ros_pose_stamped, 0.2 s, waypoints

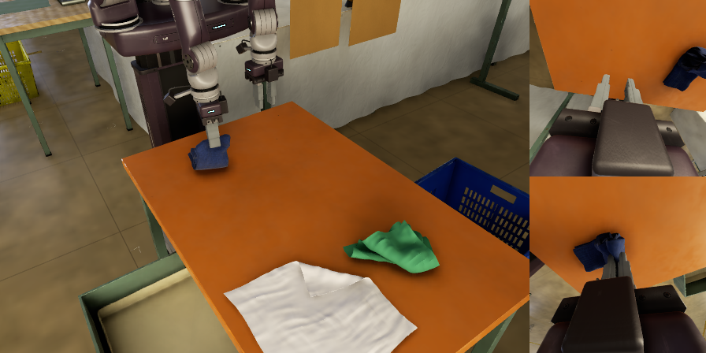R 416 -105 892, 6 1 -100, 96 -27 6, 7. L 360 90 923, -1 0 -100, 1 -100 0, 30. Base. Camera 1256 -466 1481, -67 41 -62, 54 84 -3
right_pose: {position: {x: 0.4157, y: -0.1046, z: 0.8919}, orientation: {x: 0.796, y: 0.605, z: 0.029, w: 0.013}}
right_gripper: {position: 0.0075}
left_pose: {position: {x: 0.3595, y: 0.0904, z: 0.9226}, orientation: {x: 1.000, y: 0.003, z: -0.003, w: 0.001}}
left_gripper: {position: 0.0297}
base: {forward: 0.0000, left: 0.0000, turn_left: 0.000}

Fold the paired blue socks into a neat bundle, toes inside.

right_pose: {position: {x: 0.3788, y: -0.1038, z: 0.8920}, orientation: {x: 0.753, y: 0.654, z: 0.061, w: 0.027}}
left_pose: {position: {x: 0.3597, y: 0.0904, z: 0.9223}, orientation: {x: 1.000, y: 0.003, z: -0.003, w: 0.001}}
base: {forward: 0.0000, left: 0.0001, turn_left: 0.000}
